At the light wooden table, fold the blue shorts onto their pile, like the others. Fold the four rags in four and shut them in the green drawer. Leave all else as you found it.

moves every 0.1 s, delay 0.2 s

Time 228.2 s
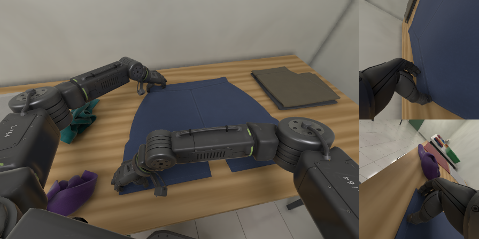C550 R467626291500600500401500489057t512504605i518575605m503575605r490575602l477576591e564575296 L474625403484593534411501455058t513496605i518425605m503425605r490425602l476424591e422571317 E514550

hold
Ri500495500m500495500r500495500l499495500 Lt500496500m500505500r500505500
Rt500504500i500495500m500495500r500495500l499495500 Lt500496500i500506501m500505500r500505500l500503500
Rt500504500i500495500m500495500r500495500l500494500 Lt500496500m500505500r500505500l499503500
Rt500505500i500495500m500495500r500495500l500495500 Lt500496500i501506500m500505500r500505500
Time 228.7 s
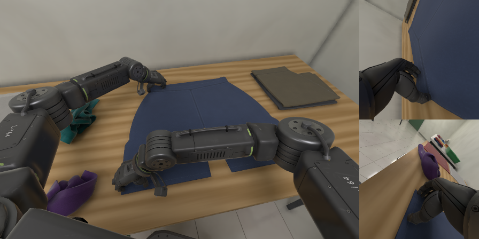C550 R467626291500600500401500489051t512506605i518569605m503570605r490569602l477569592e564575296 L474625403484593533411501455051t513492605i517427605m503431605r490431602l477431592e422571317 E514550

Ri500495500m500495500r500495500l500495500 Lt500496500i501504500m500505500r500505500l500503500
Rt501505500i500495500m500495500r500495500l500495500 Lt500496500i501504500m500505500r500505500l500503499
Rt501505500i500495500m500495500r500495500l500495500 Lt500496500i501505500m500505500r500505500
Rt501505500i500495500m500495500r500495500l500495500 Lt500495500m500505500r500505500l500504500
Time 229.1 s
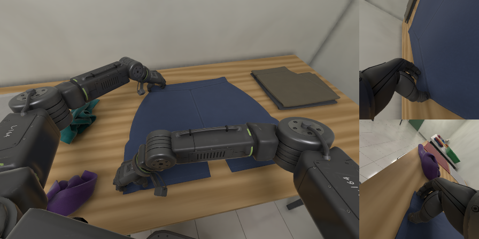C550 R467626291500600500401500489043t512507604i517564605m503564605r490563602l477562592e564575296 L474625403484593533411501455043t513488605i517428605m504437605r490437602l477435592e422571317 E514550

Rt501506500i500495500m500495500r500495500l500495500 Lm500505500r500505500l500506500
Rt501506500i500495500m500495500r500495500l500495500 Lt500495500m500505500r500505500
Rt501506500i500495500m500495500r500495500l500495500 Lt500495500i500505500m500505500r500505500l500505500
Rt501507500i500495500m500495500r500495500l500495500 Lt500495500m500505500r500505500l500505500
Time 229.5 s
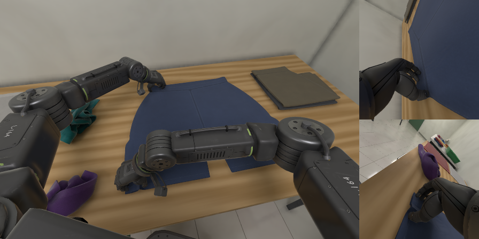C550 R467626291500600500401500489036t512510604i517558605m503558605r490557602l477556592e564575296 L474625403484593533411501455036t513484605i517429605m504443605r490443602l477441592e422571317 E514550

Ri500495500m500495500r500495500l500495500 Lt500494500m500505500r500505500l500505500
Rt501507500i500495500m500495500r500495500l500495500 Lt500494500i501505500m500505500r500505500l500505500
Rt501507500i500494500m500495500r500495500l500495500 Lt500493499m500505499r500505500l500505500
Rt501508500i500494500m500495500r500494500l501495500 Lt500493499i501500500m500506499r500505500l500505500
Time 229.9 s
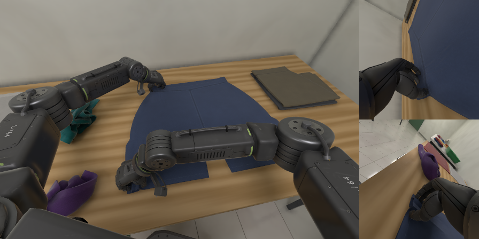C550 R467626291500600500401500489027t512513605i517553605m503553605r490551602l476550592e564575296 L474625403484593533411501455027t512480605i517430605m504449606r490449602l477447592e422571317 E514550

Rt501509500i500494500m500495500r500494500l501495500 Lt500493499m500505500r500505500l500505500
Rt501509500i500494500m500495500r500494500l500495500 Lm500504500r500505500l500505500
Rt501505500i500493500m500495500r500494499l500495500 Lt500496500m500504500r500505500l500505500
Ri500493498m500494499r500494499l500496500 Lt500496500m500505500r500506500l500505500
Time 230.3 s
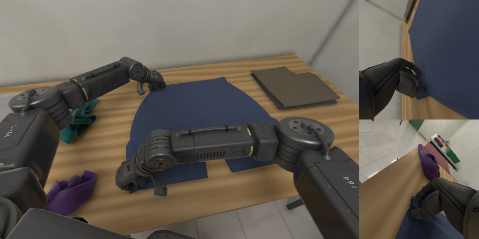C550 R467626291500600500401500489017t511517605i517547606m503547606r490544603l477544592e564575296 L474625403484593533411501455018t512473604i517429605m504455605r490455602l476453592e422571317 E514550

Ri500493498m500494500 Lt500496500m500505500r500505500l500505500
Rm500494500 Lt500496500m500504500l501504500
Rt502508499i500501500m500499500 Lt500495500
Rt503525494i499493497m501497498
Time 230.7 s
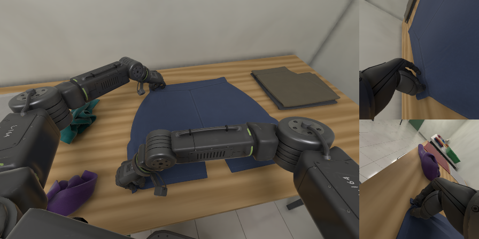C550 R467626291500600500401500489009t511517605i517538604m503541606r489539602l477540592e564575296 L474625403484593533411501455012t512469604i517429605m504461605r490461603l476459592e422571317 E514550

Rt505539485i498485492m501493495 Lt500494500
Rt507546475i497480487m501489493 Lt500494500
Lt501493499
Lt501489496i500505500m500503498r500491500l499496500
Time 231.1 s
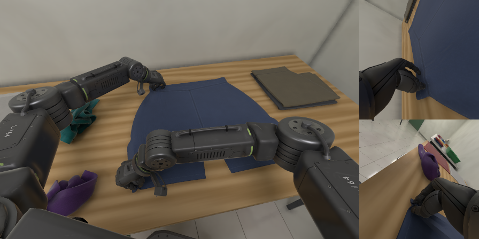C550 R467626291500600500401500489002t511524605i517537604m503540605r489539602l477540592e564575296 L474625403484593533411501455009t512466606i517429605m503460606r490462602l477460592e422571317 E514550

Rt507542476m501488493 Lt503475488i500514499m501508496r500490500l500490500
Rt507542476 Lt505464477i500522497m502512493
Rm501487493 Lt505468476i500523496m501512493
Rt507542476 Lt502481486i500516496r500500499l500499500
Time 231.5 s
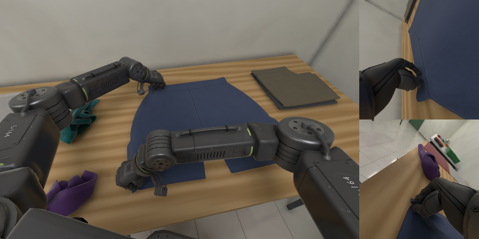C550 R467626291500600500401500489001t512526604i518539604m503541605r489539602l477540592e564575296 L474625402484593533411501455000t516446597i517439604m504466603r490453602l477452592e422571317 E514550

Lt502486490m500503498r500501500
Lt502486490
Lt502486489i500517496r500501500l500501500
Lt503485488
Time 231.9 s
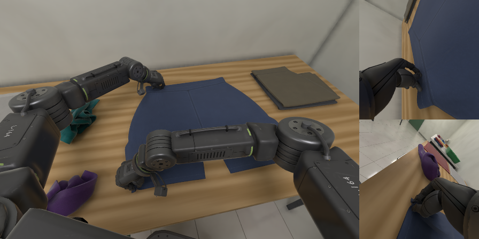C550 R467626291500600500401500489001t512526604i518539604m503540605r489539602l477540592e564575296 L474625402484593533411501455000t515440595i517438605m504472599r490453602l477451592e422571317 E514550

hold
Li500518495
hold
hold
R501500499 L501499499500500500500
hold
hold
R500500499
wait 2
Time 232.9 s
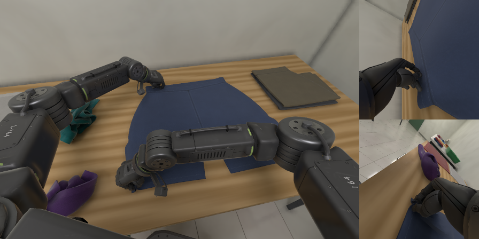C550 R467626291500600500401500489001t512526604i518539604m503540606r489539602l477540592e564575295 L474625402484593533411501455000t516439595i518438605m504472599r490453602l477452592e422571316 E514550

hold
hold
L500500499
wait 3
L499494498t502489491i499517496m500498501r500499500l500499500
L498489498t499509504i499507499m499483506r499489502l499490502
L497489499497501499500t497539511i500494501m498465509r500481502l498479502
L496492499494502497500t497555509i500487500m499458505r500478500l500478500
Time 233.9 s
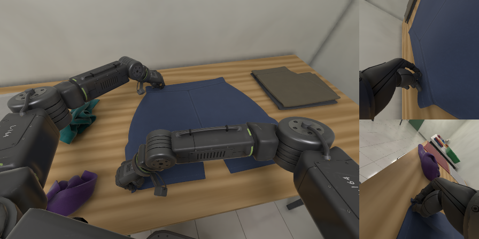C550 R467626291500600500401500489001t512526604i518539604m503540606r489539602l477540592e564575295 L474624402484593533411501455000t515441595i517438605m504468601r489451602l477449592e421571316 E514550

L496495500491502496500m500471501r501480498l501483498
L497497500490503495500t499528500l502491497
L498497500490503495500i500497500m500493498l501494498
L498498500491503495500m500496499r500498500
